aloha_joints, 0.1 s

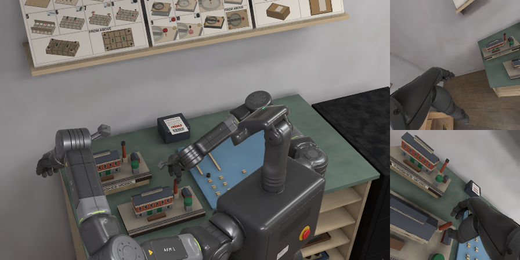R joints 92 27 -110 107 47 -85 113, 491 -105 126, 6 -3 -100, 91 -41 6, 30, tips 15 24 125, 24 69 126, 6 69 125, -9 40 66, -21 39 60. L joints 5 120 26 100 113 -76 22, 383 396 500, 0 0 -100, -100 0 0, 96, tips 15 12 123, 21 -106 124, 4 -106 125, -13 -107 122, -28 -104 102. Torso joints 387. Base. Camera -587 888 1454, 56 -57 -60, -71 -71 1
[0.082, 2.091, 0.445, 1.748, 1.979, -1.333, 0.385, 1.00, 0.015, 0.012, 0.123, 0.021, -0.106, 0.124, 0.004, -0.106, 0.125, -0.013, -0.107, 0.122, -0.028, -0.104, 0.102, 1.610, 0.464, -1.917, 1.867, 0.822, -1.483, 1.974, 0.31, 0.015, 0.024, 0.125, 0.024, 0.069, 0.126, 0.006, 0.069, 0.125, -0.009, 0.040, 0.066, -0.021, 0.039, 0.060, 0.387, 0.000, 0.000, 0.000]

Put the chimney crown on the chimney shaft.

[0.079, 2.102, 0.454, 1.732, 1.991, -1.340, 0.377, 1.00, 0.015, 0.012, 0.123, 0.021, -0.106, 0.124, 0.004, -0.106, 0.125, -0.013, -0.107, 0.122, -0.028, -0.104, 0.102, 1.675, 0.497, -1.898, 1.878, 0.923, -1.562, 2.020, 0.32, 0.015, 0.023, 0.125, 0.024, 0.069, 0.125, 0.006, 0.069, 0.125, -0.009, 0.040, 0.066, -0.021, 0.039, 0.060, 0.381, 0.000, 0.000, 0.000]
